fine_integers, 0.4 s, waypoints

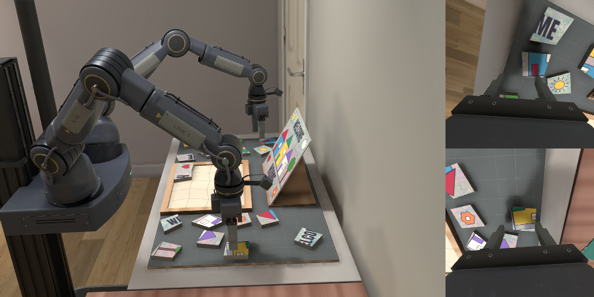R 514 -368 51, 0 1 -100, 4 -100 -1, 66. L 620 322 48, 0 0 -100, 27 -96 0, 66. Base. Camera 535 -1330 697, -3 92 -39, 100 1 -6
51356,-36818,5147,-31305,-629,4,6620,62028,32200,4847,31124,4212,-58,6645,0,0,0

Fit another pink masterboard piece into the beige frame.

51817,-37905,4555,-31384,54,-47,6620,62032,32202,4843,31129,4150,-6,6645,-24,11,-3
